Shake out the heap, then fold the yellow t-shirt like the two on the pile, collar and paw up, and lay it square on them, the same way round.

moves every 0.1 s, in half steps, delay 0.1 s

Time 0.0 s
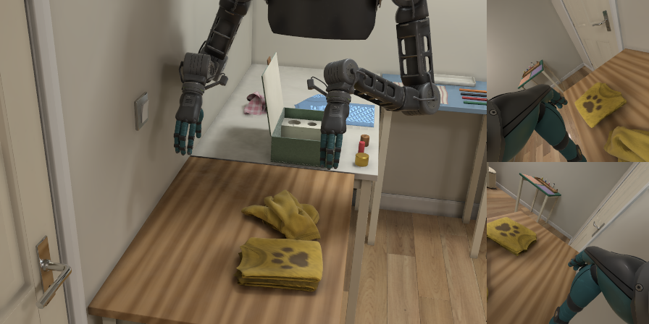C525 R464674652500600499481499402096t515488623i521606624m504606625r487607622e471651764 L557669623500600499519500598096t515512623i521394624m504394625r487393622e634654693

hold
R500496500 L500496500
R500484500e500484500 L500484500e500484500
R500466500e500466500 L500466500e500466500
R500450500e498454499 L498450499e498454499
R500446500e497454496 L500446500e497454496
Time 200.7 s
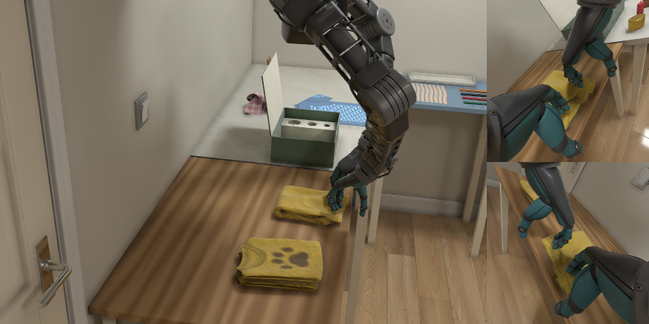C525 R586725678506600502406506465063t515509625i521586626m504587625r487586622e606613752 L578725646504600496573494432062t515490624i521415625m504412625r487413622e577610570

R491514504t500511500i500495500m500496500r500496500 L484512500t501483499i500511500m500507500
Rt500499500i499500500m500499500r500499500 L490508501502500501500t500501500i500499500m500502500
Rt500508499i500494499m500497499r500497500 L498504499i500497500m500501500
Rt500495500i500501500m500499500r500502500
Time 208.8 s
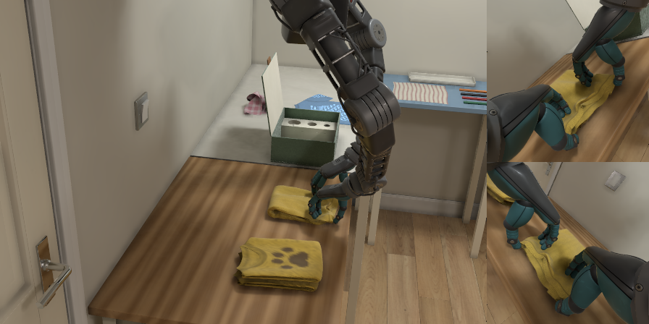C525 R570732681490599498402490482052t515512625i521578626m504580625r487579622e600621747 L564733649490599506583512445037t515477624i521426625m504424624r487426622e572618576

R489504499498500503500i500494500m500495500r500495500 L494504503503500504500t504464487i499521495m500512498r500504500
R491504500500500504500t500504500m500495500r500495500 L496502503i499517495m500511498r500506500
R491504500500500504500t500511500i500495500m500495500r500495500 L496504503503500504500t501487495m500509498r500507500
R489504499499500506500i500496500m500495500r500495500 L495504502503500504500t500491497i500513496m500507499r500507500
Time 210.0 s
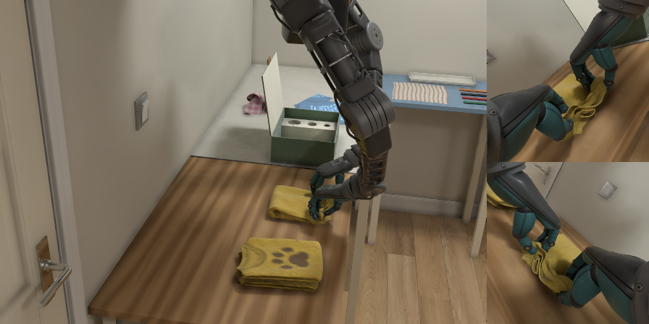C525 R565732680480598496404480481019t515528625i521561626m504563625r487561622e597623747 L561733651482598511582521446000t518453619i520438625m504440624r487442622e570621578

R493502501t500505500i500494500m500495500r500494500 L495504502m501509496
R496504500t500507500i500494500m500495500r500494500 Lt502478488i501523491m501510496r500502499
Rt500507499i500493499m500495500r500494500
Rt500508499i500492499m500495500r501494499
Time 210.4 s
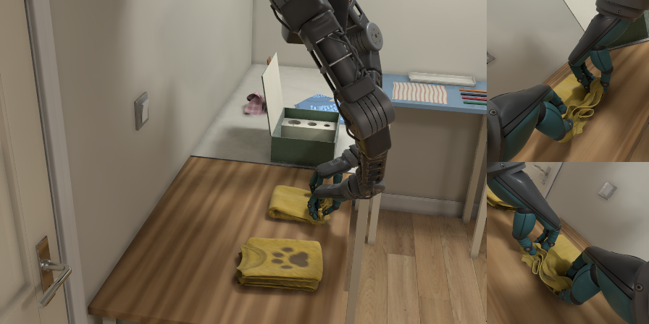C525 R564732680480598496404479482011t515531626i521555626m504559626r487555622e597623746 L560733651482598511582521446000t517453619i517438625m504441624r487444621e570621578

R499506502t500503499i500492499m500494500r501493499 L498506499t503477487i503524490r501502500
Ri500492498m500494499r500493499
Rt500511497m500497498r500495500
Rt502527491i498487494m500494496 L498504499r500501500
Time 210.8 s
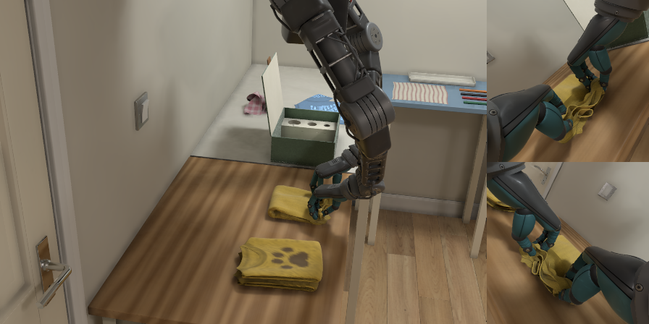C525 R564732680479598496404479482008t515530626i521551626m504556626r487549622e597623746 L560733651482598511582521446000t517453620i516439625m504441624r488444622e570621578

Rt504540482i497479490m501490494
R501504503t505543478i498476487m501489494
Rm501490495
hold
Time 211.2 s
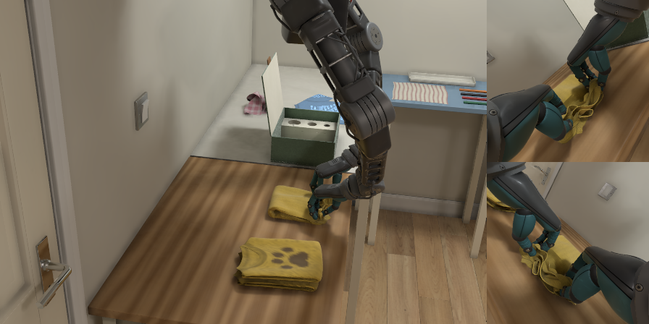C525 R564732680480598496404479482003t516536624i521553626m505554624r487549622e597623746 L560733651482598511581521446000t517453620i516439625m504441624r487444622e570621578

hold
Ri498474487m500490495
L498506499
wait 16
L498504499
R501504503 L498500499
R501498503 L497496498
R500492504 L497488498
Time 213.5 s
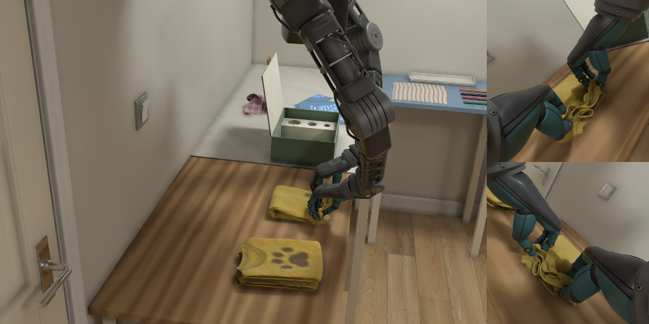C525 R564732679480598496404479482002t516536624i521553626m505554624r487548622e597623746 L560733651482598511581521446000t517453620i516439625m504441624r488445622e570621578

R500486504 L498482499m500510496
R499484502 L500478500
R499482502 L497478501
R499484502 L497480501r500501500
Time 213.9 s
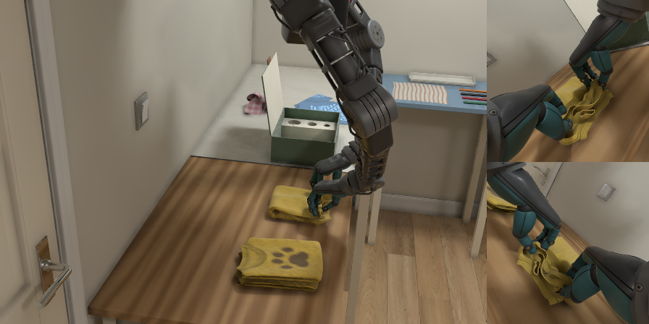C525 R564728680480598496404480482002t516536624i521553626m505554624r487548622e599621749 L559728651483598511582521446000t517453620i516438625m503441625r488445622e572618575

R499488502 L500486500t503476487
hold
L500498500i504525490
Lm502511496
Lm502511495
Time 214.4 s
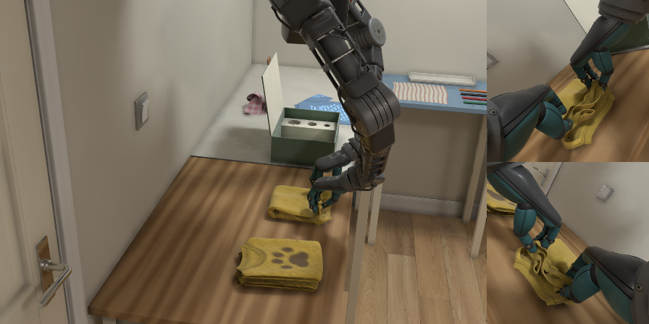C525 R563727680480598496404480481002t516536624i521553626m505554624r487548622e600620750 L559726651483598511582521446000t516453620i515438626m504441625r488446622e572617574

Lt504476486r500501500
Lt504475486i504526490
hold
Rt504535483i498476489m500491496r500501500 Li503526489
Rt501520492i499489495m500498499r500507500 Lt500474485i497526488m500511495r500501500
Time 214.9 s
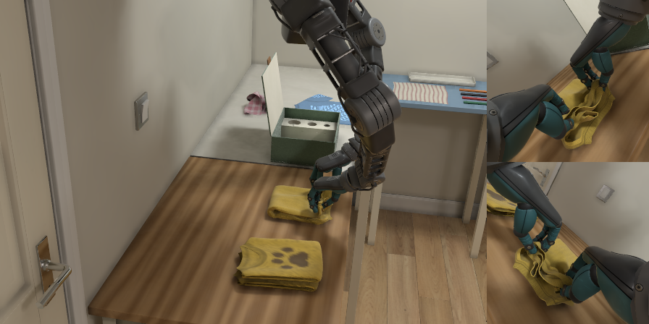C525 R563727680480598496404480482002t516536624i521553626m505554624r487548622e600620750 L559726651483598511582521446000t520453620i522439627m505442625r488447622e572617574

Rt500501499i500504499m500506501r500516502
Rt499494500i500513500m500509501r500512500 Li500527488
Rt499492500i500512499m500509500r500508499
Rt499492501i500509499r500504498
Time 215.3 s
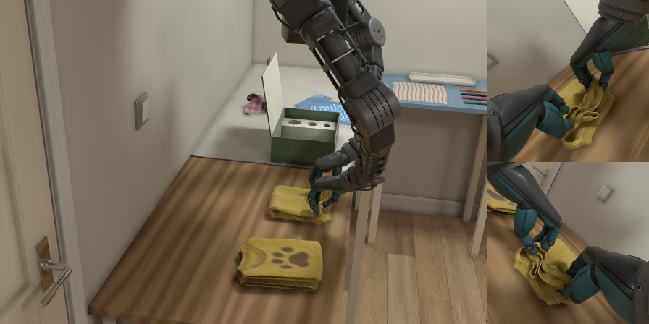C525 R563727680480598496404480482008t516536624i521558626m504559625r487560623e600620749 L559726651483598511582521446000t520453621i521439627m504444624r488448622e572617574

Rt500497500i500501499m500502500
Ri500498500m500499500r500502500
Rt500501500
Rt500502500i500501500m499500500r500497500
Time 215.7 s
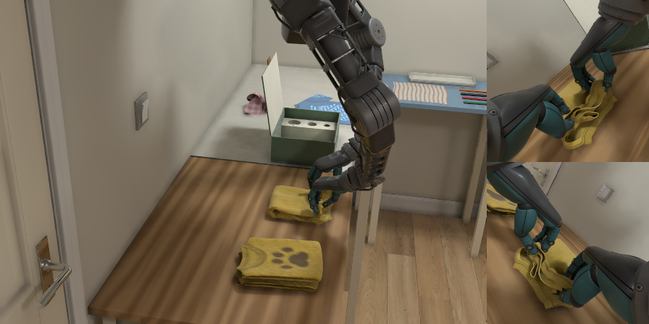C525 R563727680480598496404480482020t515530624i521564625m504564625r487564621e600620749 L559726651483598511582521446000t520453621i521439627m504444624r488448622e572617574

Rt501508498i500498499m500499499r500496500
Rt501512497i500496498m500498499
Rt501511497i500495499
Rm500498500
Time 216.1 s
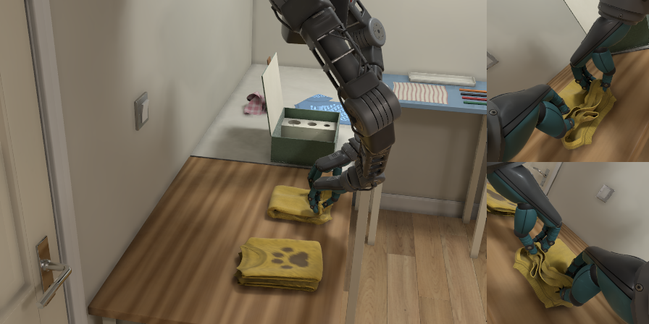C525 R563727680480598496404480482009t516538622i521562624m504563624r487560621e600620749 L559726651483598511582521446000t520453621i521439627m504444624r488448622e572617574

hold
Rt500499500r500499500
Rt500498501i500500501
R500498500t500500501i500499500m500499500r500498500
R500494500t500502500
R500492500t501512496i500493498m500496499r500498500
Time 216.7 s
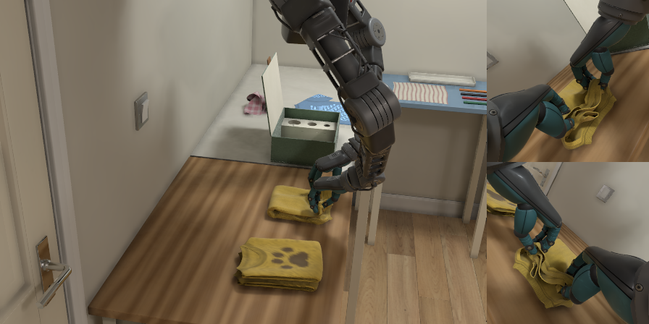C525 R563726680480598496404480482006t516539623i521560625m504561625r487558621e600620750 L559726651483598511582521446000t520453621i521439627m504444624r488448622e572617574

R500494500t501517493i499490497m500494498 Lm501510495
R502496501t501515494
Rt501513495i499492497r500499500
Rt501511496i500493498m500496499
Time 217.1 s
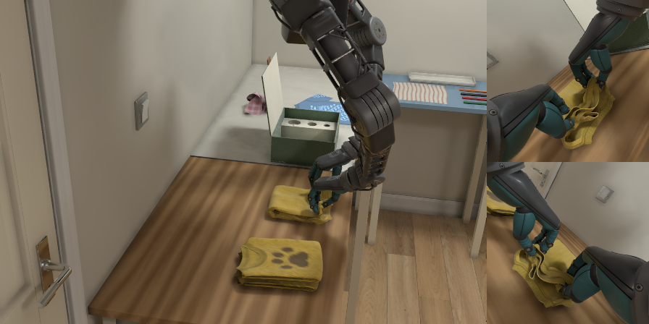C525 R564725680480598496404480482002t516541622i520559624m504559624r487557621e600619750 L559726651483598511582521446000t520453621i521439627m504444624r488448622e572617574

Rt501510496r500499500
Rt502520490i500487495m501493497
Rt504528485i499482492m501491496r500499500
Rt504530484i499481492m501490496
Rt504530483
Rt504530483
Rt504531483i500480492m500489496r500499500
Ri500480491m500489495
Ri500479491
Rm501489495r500499500
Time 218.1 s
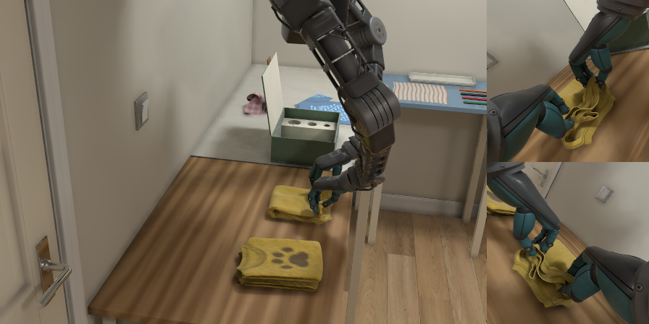C525 R564725680480598496404480482001t515542622i519559625m504558625r487555621e600619750 L559726651483598511582521446000t520453621i521439627m504444624r488448622e572617574

hold
hold
hold
R496500500 L497500501
R492500502 L495500502
